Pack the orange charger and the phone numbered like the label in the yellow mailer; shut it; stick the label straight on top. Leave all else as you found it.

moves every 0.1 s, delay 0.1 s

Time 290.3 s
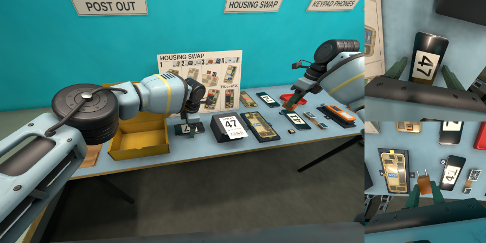C547 R622587358500600500589500545029e615551284 L509613344500600500517500401088e454541293 E497547

L500501500499500500460
L500501500499500500460
L500501500500500500490
L500501500500500500490
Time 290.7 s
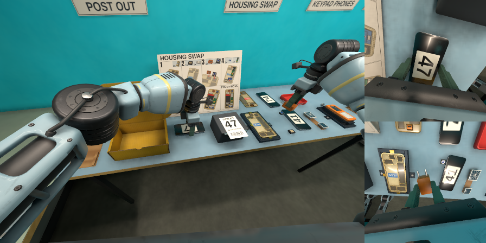C547 R622587358500600500589500545029e615551284 L509613345500600500517500402068e454541293 E497547

L500501500499500500490
hold
hold
hold
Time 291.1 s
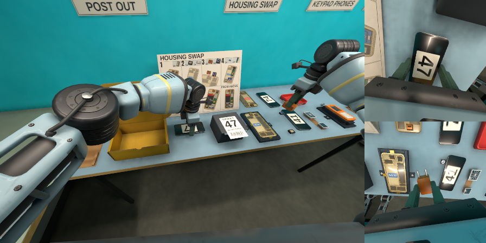C547 R622587358500600500589500545029e615551284 L509613345500600500517500402068e454541293 E497547

hold
L500497499
L500491498
L501480495
L502472491
L503465485e489473500
